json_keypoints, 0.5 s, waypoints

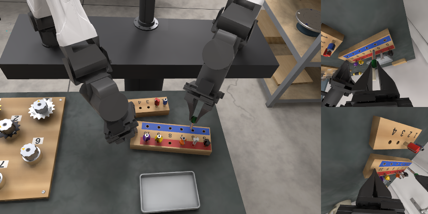R 365 -52 25, 26 49 -84, -19 87 45, 0. L 368 101 79, 52 -32 -79, 55 84 2, 14. Camera 684 -69 577, -57 14 -81, 9 99 10
{"right": {"points": [334.2, -110.6, 125.8, 366.7, -61.0, 21.0, 362.9, -43.5, 30.0]}, "left": {"points": [306.2, 138.9, 173.8, 377.7, 115.0, 78.9, 359.0, 86.2, 78.3]}}

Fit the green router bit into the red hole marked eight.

{"right": {"points": [333.7, -110.7, 126.1, 366.3, -61.2, 21.3, 362.6, -43.7, 30.3]}, "left": {"points": [324.4, 69.9, 177.0, 400.6, 53.0, 85.0, 387.0, 32.5, 80.9]}}
